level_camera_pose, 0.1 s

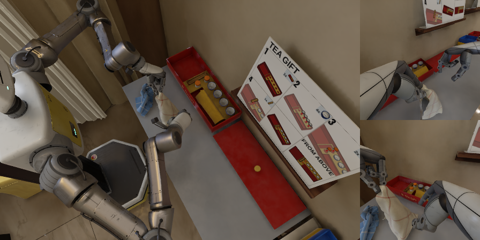R -81 939 418, -34 84 42, 78 0 63, 24, tips 14 22 134, 16 79 135, 7 47 80, -11 44 71. L -153 900 530, 3 90 -44, -97 -8 -21, 0, tips 17 -42 135, 19 -57 136, 7 -48 67, -11 -46 60. Base. Camera 1169, -6 92 39, 100 6 0
R480735355466584542578500563024t500500500i500500500m500500500r500500500 L462725383503590456403492479000t500500500i500500500m500500500r500500500 B500500500

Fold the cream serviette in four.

R483736349463581545578500563024 L462718383504594467402498482000t502477491i503523490
